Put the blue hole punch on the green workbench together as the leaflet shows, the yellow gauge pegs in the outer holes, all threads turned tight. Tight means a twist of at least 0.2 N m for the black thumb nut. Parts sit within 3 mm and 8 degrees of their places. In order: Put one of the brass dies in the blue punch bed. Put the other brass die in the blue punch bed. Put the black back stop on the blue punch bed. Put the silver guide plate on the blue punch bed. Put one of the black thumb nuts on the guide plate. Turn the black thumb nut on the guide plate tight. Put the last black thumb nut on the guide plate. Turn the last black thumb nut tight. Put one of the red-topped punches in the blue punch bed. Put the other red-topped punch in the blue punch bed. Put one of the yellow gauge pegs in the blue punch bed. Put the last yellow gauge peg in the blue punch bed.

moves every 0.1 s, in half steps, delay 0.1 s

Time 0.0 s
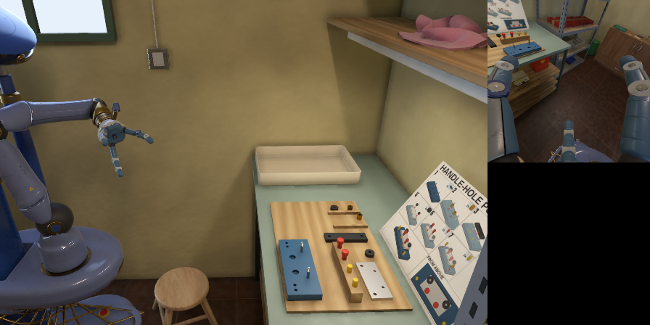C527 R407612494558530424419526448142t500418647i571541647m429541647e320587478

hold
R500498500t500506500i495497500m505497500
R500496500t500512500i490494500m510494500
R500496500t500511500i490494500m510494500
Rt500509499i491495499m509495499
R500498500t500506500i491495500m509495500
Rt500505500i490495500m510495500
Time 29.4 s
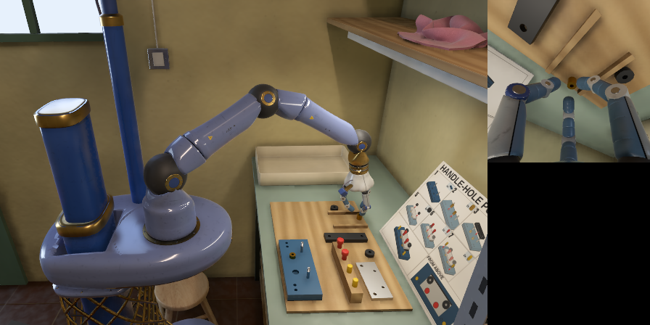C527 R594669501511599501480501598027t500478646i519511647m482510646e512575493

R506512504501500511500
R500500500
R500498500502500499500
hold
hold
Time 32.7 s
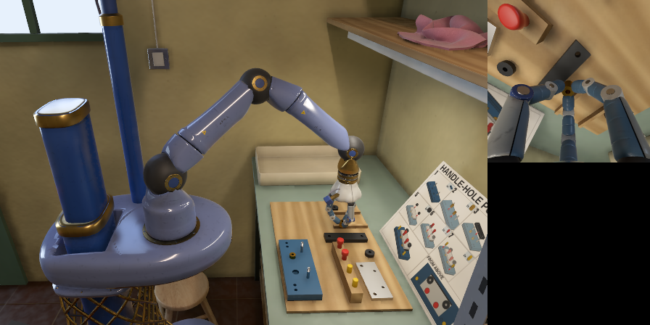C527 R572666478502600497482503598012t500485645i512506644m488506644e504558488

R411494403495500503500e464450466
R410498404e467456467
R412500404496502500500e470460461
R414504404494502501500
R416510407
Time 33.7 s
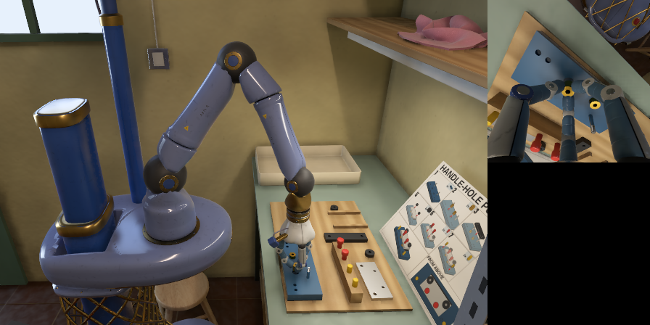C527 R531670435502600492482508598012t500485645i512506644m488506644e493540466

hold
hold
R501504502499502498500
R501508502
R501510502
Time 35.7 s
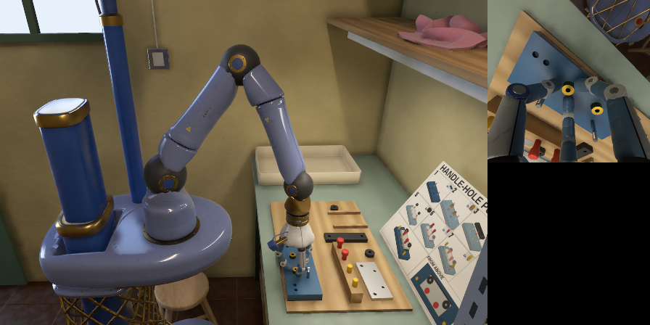C527 R531673435502600491483509598023t500479645i516509645m483509645e495541466

Ri505504502m495503502
Ri505503502m496503502
Ri505503502m496503502
hold
Ri504503502m496503501
Rt500499500i504503502
R500490500501500497500t500495500i508505502m492505501
R502468504501500493500i509505502m492504501
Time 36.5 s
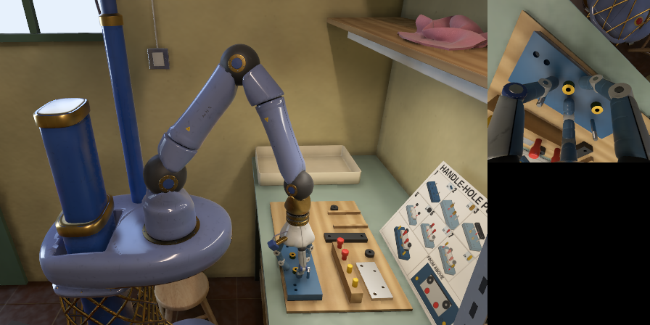C527 R531672435502600491483509598034t500475646i521512646m478513646e495541466

R514448515503500479500t500494500i506503500m495502500
R532440535507502459500t500491500i506503499m495503499
R542450542509504454500i504502499m496502500
R541468540508504465500m497502500
R539482539507504477500
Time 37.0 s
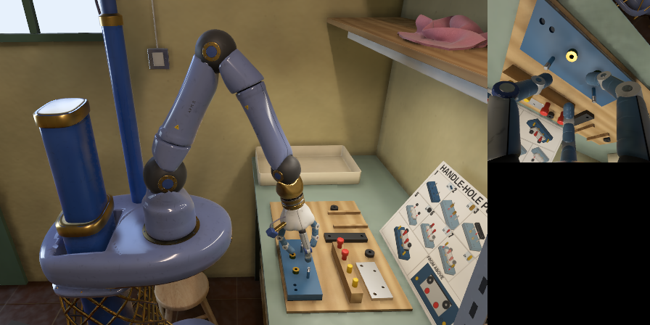C527 R538661442527596495487508599056t500464646i532518647m469518646e480532460

R539486539506502480500
R540488538506502480500
R558490557508506485500
R579496577510508493500
R573506574508506503500
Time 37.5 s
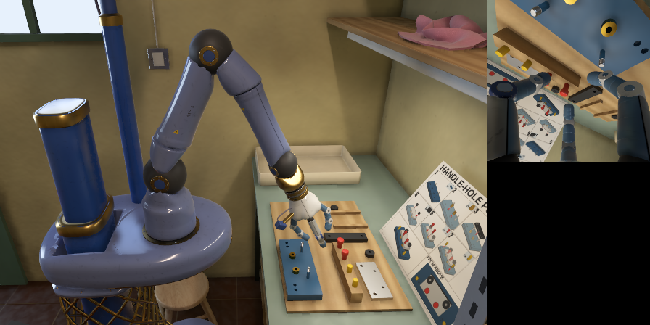C527 R550657453544590499492505600059t500463646i533519647m468519647e480532453

R552508553505504511500e532532595
R541508540504504513500e526534583
R540510537502504514500e527538571
R548520544502504523500e541554571
R561538553499504540500e572594581
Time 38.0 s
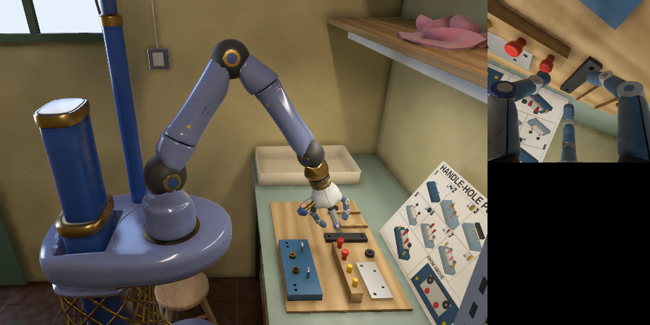C527 R565659467537593501496500600059t500463646i533519647m468519647e490541477

R561552553497504550500e589618566
R540556537497504541500e575604533
R517546516500502524500e550570507
R504524505503500510500
R501508502501500502500
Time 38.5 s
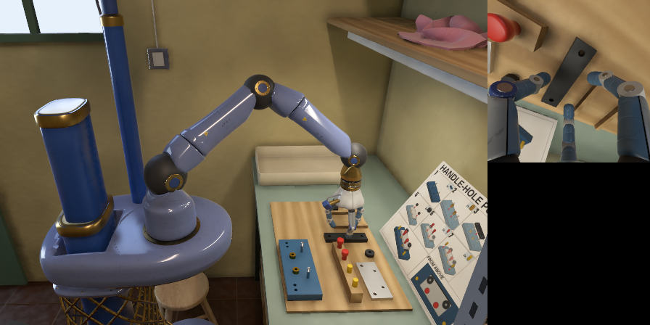C527 R577672478501600499501501600059t500463646i533519647m467519647e508566491

R500500500
hold
hold
R502518499503500501500
R504534498
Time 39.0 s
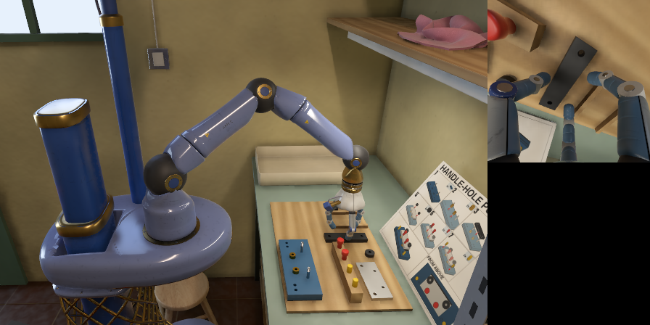C527 R577673479500600500501500600059t500463646i533519647m467519647e509567491

R504526494
R498508492
R498500492
R501500493
R500500496
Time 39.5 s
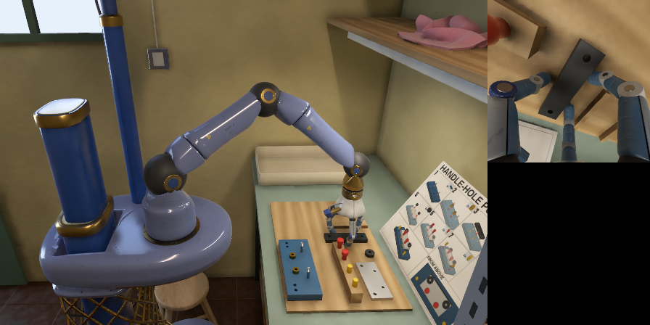C527 R577678477500600500501500600059t500463646i533519647m468519647e511570489

hold
Ri499500500
Rt500502501i497498500m502498500
Rt500504501i496497500m504497500
Rt500505500i496497500m504497500
Rt500506500i495497500m505497500
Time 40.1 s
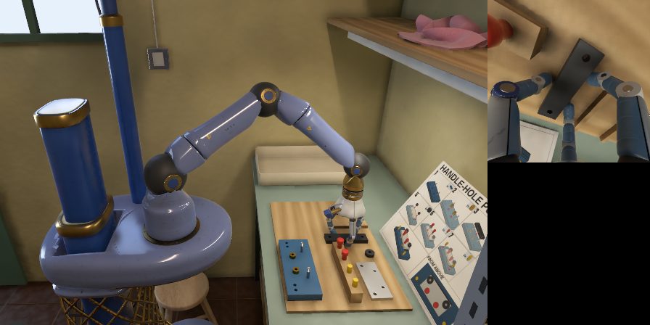C527 R577678477500600500501500600054t500465647i530518647m470518647e511569489

Rt500506500i495497500m505497500
Rt500502500i498499500m505497500
Rt500500499i500500499m505497500
Rm505496499
Rm506496499
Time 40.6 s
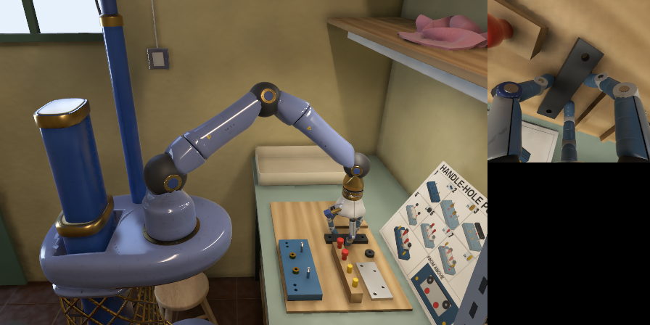C527 R577678477500600500501500600047t500468647i527516647m474516647e511569489

Rt500505499i496497499m504497498
Rt500510497i491494497m508494496
Rt500514496i486491495m512491494
Ri489492496
Rt500513496i493493497m510490495
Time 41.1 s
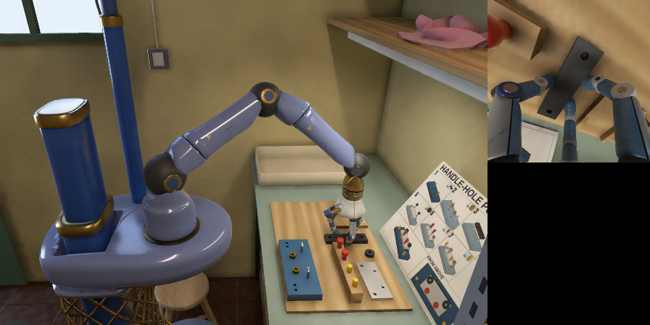C527 R577678477500600500501500600038t500469646i521514645m480514645e511569489

Rt500512496i496493498m506490497
Ri497493498m504490497
hold
R499494498i498492498m503489497
R496472495500504500500i493493497m508492496
R488446488500514500500
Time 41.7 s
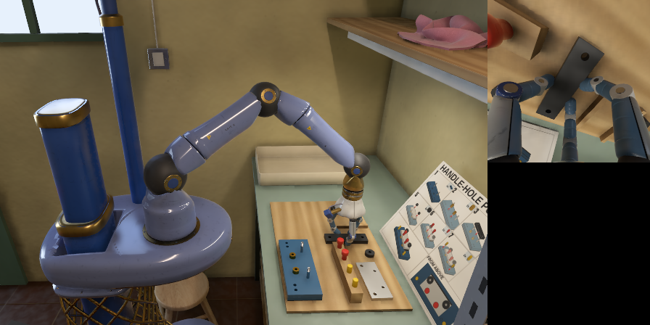C527 R577677477500600500501500600036t500469647i519514644m482514645e511569489

R468426471499540503500
R447420450499564503500e453442505
R433430434499584503500
R423444426497596504500
R418460422497600504500e456460501
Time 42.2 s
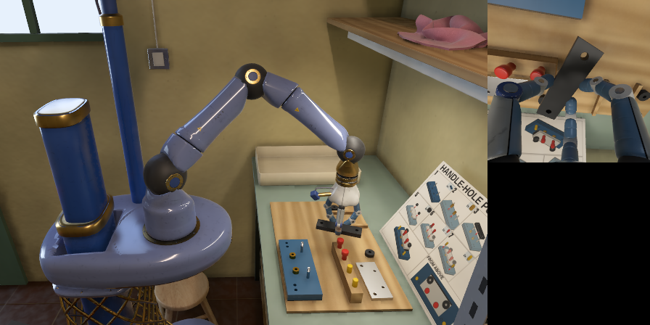C527 R566660467500600501545500589035t500469647i518514644m483514645e501555489

R418474422497602504500e467474505
R421496423497600504500e480488505
R426516429497592504500i495493497m506491496e495500504
R447534450497564504500
R471542472497536504500
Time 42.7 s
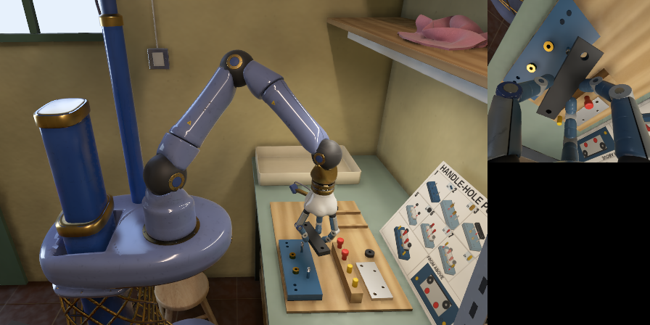C527 R545656446499600500598501518035t500469647i518514644m483514645e493548489

R488530488499516503500
hold
R500500500
hold
Rm505490496
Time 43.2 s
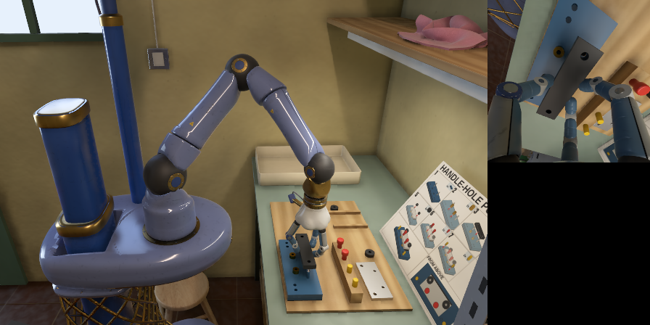C527 R541662442497600500600503501034t500469647i518514644m483514645e496551489

hold
hold
R500504500500502500500
R501508497
R501510497
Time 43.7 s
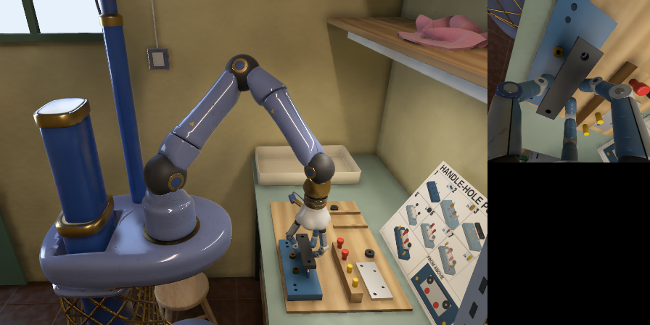C527 R541662443497600500600503501034t500469647i518514644m483513645e496551489

R500510500
R500510500
R500510500
R500506500i496492497
hold
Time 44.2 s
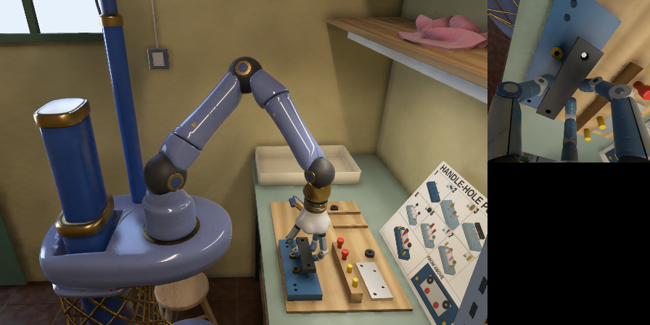C527 R541665442497600500600503500034t500469647i518514644m483513645e498553488

hold
R500500500501500502500
R502502499m504490497
R502504499
R500506500
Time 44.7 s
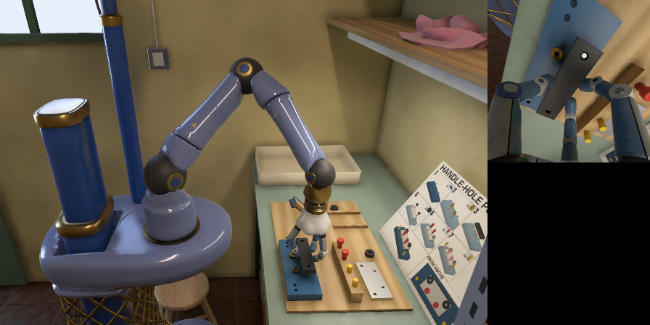C527 R541666442496600500600504501034t500468647i518513644m483513645e499553488

R500508500
R499508498i495494497m507493496
hold
hold
hold
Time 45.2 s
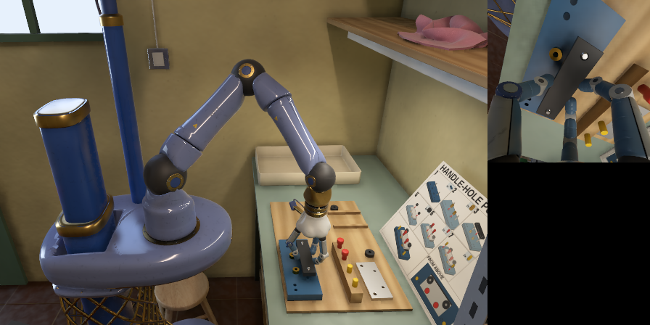C527 R541668442496600500600504500034t500469647i518513644m483514645e500554488

R500506500
R500514500
R501520502
R500520500
R500514500
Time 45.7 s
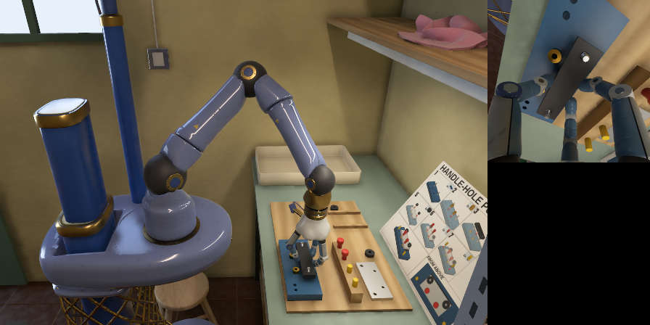C527 R541670442496600500600504500034t500469647i518513644m484514644e501555488

Rt500510497i496495498m504494497
R500500500t500503499i499498499m501498499
Rt500499500i501500500m499500500
Rt500499500i501500500m499500500
Rt500499500i502501500m498501500
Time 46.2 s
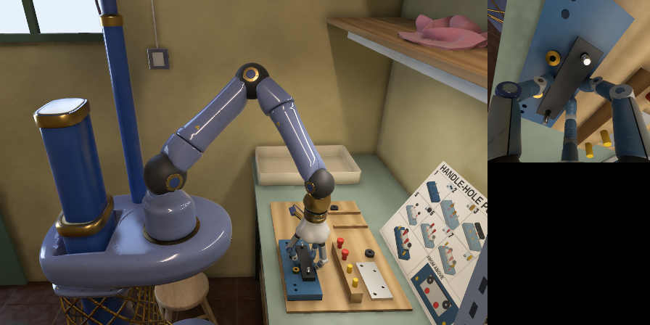C527 R541672442496600500600504500037t500467647i519514644m483514645e502556487

Rt500498500i502501500m498501500
Rt500495500i507503501m493503501
Ri509503502m490503502
Rt500499500i508502502m490502502
Rt500502500i506501501m493501501
Rm494501501
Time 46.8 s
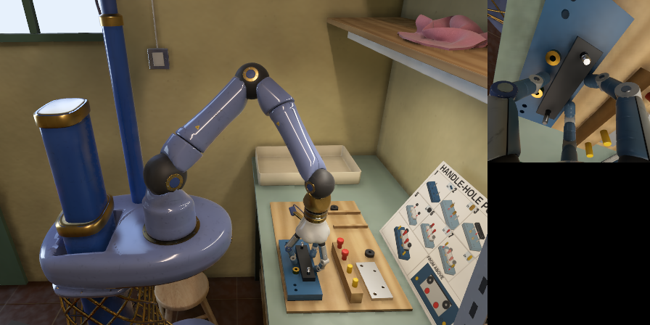C527 R541672442496600500600504501052t500462647i528517646m473517646e502556487

Rm494501501
hold
Rm495501501
hold
R500498500m496502501
R500482500m496502501e491496509
R500460500499502498500t500497499i503502500m496502500
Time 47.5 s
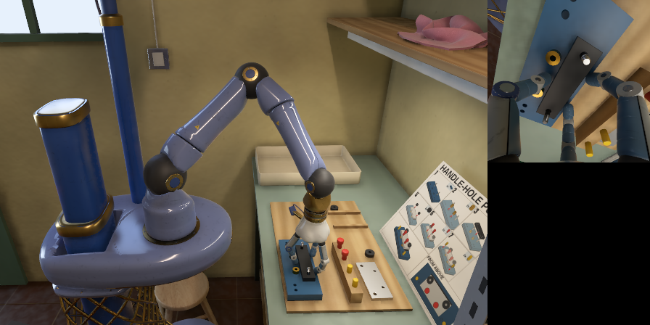C527 R541672442497600500600503501056t500464647i531518646m468518647e502556488

R502434499498510492500t500492500i507504501m495503500
R507416497498522486500t500497500i503502500m501501499
R517412494500544476500t500495500i505503500m497502499e437456508
R527418492502564468500t500491500i508505500m493505500e440464513
R533434491507576468500t500490500i509505500m491505500e454478515
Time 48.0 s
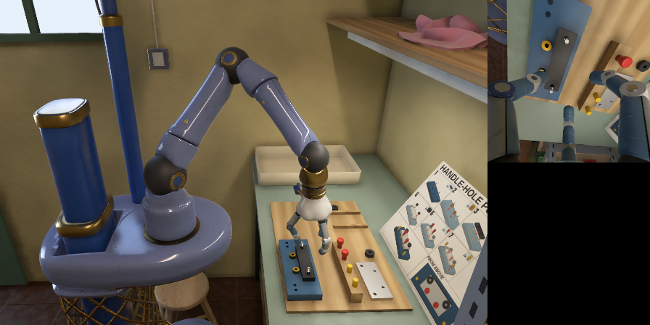C527 R544652441511599498596489476069t500457647i536521647m463521646e490546489

R537450489514584469500e473492517
R539464488520588473500e489504519
R539476488524588475500e504514518
R542486486528588480500e517522516
R543492488532590484500e527526514
